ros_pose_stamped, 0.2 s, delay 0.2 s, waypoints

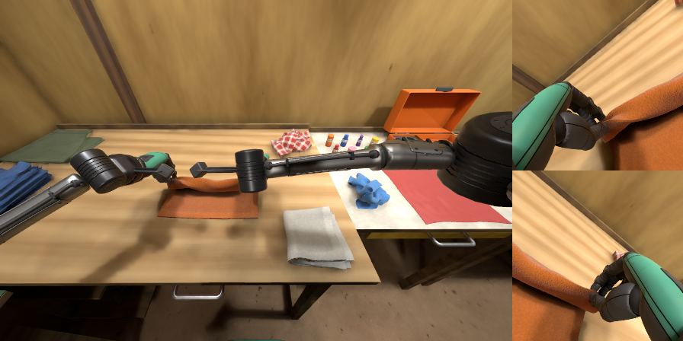R 533 22 903, 25 0 -97, 97 -1 25, 0, tips 16 45 122, 19 61 125, 3 59 125, -13 55 122, -28 56 109. L 540 263 893, 24 0 -97, -97 1 -24, 0, tips 19 -43 123, 21 -59 127, 3 -53 125, -13 -47 122, -28 -50 109. Base. Head 0 32. Camera 165 0 1260, 75 0 -66, 0 -100 0
right_pose: {position: {x: 0.5333, y: 0.0224, z: 0.9034}, orientation: {x: 0.704, y: 0.699, z: 0.088, w: 0.090}}
right_gripper: {position: 0.0002}
right_thumb: {thumb_x: 0.0159, thumb_y: 0.0449, thumb_z: 0.1217}
right_index: {index_x: 0.0190, index_y: 0.0610, index_z: 0.1255}
right_middle: {middle_x: 0.0034, middle_y: 0.0592, middle_z: 0.1248}
right_ring: {ring_x: -0.0126, ring_y: 0.0545, ring_z: 0.1221}
right_little: {little_x: -0.0279, little_y: 0.0557, little_z: 0.1092}
left_pose: {position: {x: 0.5396, y: 0.2634, z: 0.8927}, orientation: {x: -0.700, y: 0.704, z: -0.084, w: 0.085}}
left_gripper: {position: 0.0000}
left_thumb: {thumb_x: 0.0186, thumb_y: -0.0427, thumb_z: 0.1233}
left_index: {index_x: 0.0208, index_y: -0.0594, index_z: 0.1274}
left_middle: {middle_x: 0.0033, middle_y: -0.0534, middle_z: 0.1247}
left_ring: {ring_x: -0.0129, ring_y: -0.0472, ring_z: 0.1219}
left_little: {little_x: -0.0277, little_y: -0.0498, little_z: 0.1094}
base: {forward: 0.0000, left: 0.0000, turn_left: 0.000}
head: {pan: 0.001, tilt: 0.551}

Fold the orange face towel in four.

right_pose: {position: {x: 0.5331, y: 0.0225, z: 0.9032}, orientation: {x: 0.704, y: 0.699, z: 0.088, w: 0.090}}
right_gripper: {position: 0.0000}
right_thumb: {thumb_x: 0.0190, thumb_y: 0.0694, thumb_z: 0.1084}
right_index: {index_x: 0.0195, index_y: 0.0413, index_z: 0.1173}
right_middle: {middle_x: 0.0042, middle_y: 0.0496, middle_z: 0.1207}
right_ring: {ring_x: -0.0125, ring_y: 0.0549, ring_z: 0.1219}
right_little: {little_x: -0.0278, little_y: 0.0565, little_z: 0.1092}
left_pose: {position: {x: 0.5393, y: 0.2634, z: 0.8919}, orientation: {x: -0.700, y: 0.704, z: -0.085, w: 0.087}}
left_thumb: {thumb_x: 0.0198, thumb_y: -0.0727, thumb_z: 0.1071}
left_index: {index_x: 0.0198, index_y: -0.0334, index_z: 0.1159}
left_middle: {middle_x: 0.0045, middle_y: -0.0456, middle_z: 0.1204}
left_ring: {ring_x: -0.0129, ring_y: -0.0471, ring_z: 0.1220}
left_little: {little_x: -0.0277, little_y: -0.0502, little_z: 0.1094}
base: {forward: 0.0001, left: -0.0002, turn_left: 0.000}
head: {pan: 0.000, tilt: 0.553}
